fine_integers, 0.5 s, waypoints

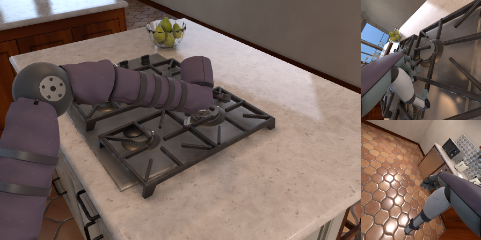R 564 22 228, 0 0 -100, 100 0 0, 114, tips 15 -24 137, 21 109 141, 4 109 141, -13 110 136, -28 111 118. L 239 830 53, -24 0 -97, 8 -100 -2, 30, tips 15 -10 123, 15 -74 124, 6 -35 80, -9 -32 70, -22 -31 63. Camera 411 -19 635, -19 81 -55, 98 21 -2
56414,2187,22752,22220,22208,-36,11420,1511,-2437,13742,2105,10921,14063,394,10946,14055,-1255,10998,13595,-2807,11107,11815,23905,82957,5287,-31101,-1201,3740,2954,1491,-998,12347,1530,-7389,12435,642,-3514,7998,-867,-3204,6990,-2196,-3146,6285

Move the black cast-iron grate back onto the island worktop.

56375,2178,22774,22220,22203,-17,11420,1511,-2436,13742,2105,10920,14064,394,10946,14055,-1255,10998,13595,-2808,11107,11815,23915,82955,1087,-31036,-1200,3636,1739,1485,-1814,12211,1530,-6517,12263,633,-3457,7956,-872,-3254,6933,-2198,-3144,6294
